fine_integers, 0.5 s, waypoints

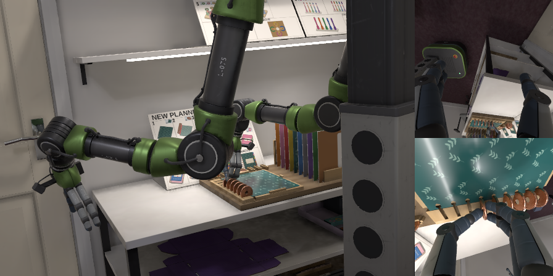R 561 -108 843, -16 31 -94, -95 19 23, 4, tips 0 -10 144, 12 11 147, -12 11 147. L 492 440 893, -2 -21 -98, 100 -7 0, 126, tips 0 75 145, 12 -74 147, -12 -74 147. Base. Camera -581 830 1295, 78 -59 -21, -61 -79 -8
56140,-10794,84257,-18815,23737,5353,392,0,-1005,14361,1152,1084,14679,-1151,1111,14702,49249,44049,89324,21886,20417,-2300,12610,0,7540,14510,1151,-7407,14654,-1152,-7407,14654,0,0,0

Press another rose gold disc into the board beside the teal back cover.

55689,-13364,84558,-18889,24247,6959,488,0,-999,14362,1151,1187,14627,-1151,1123,14633,49304,44018,89325,21927,20394,-2265,12610,0,7594,14503,1152,-7410,14652,-1151,-7410,14652,10,6,0
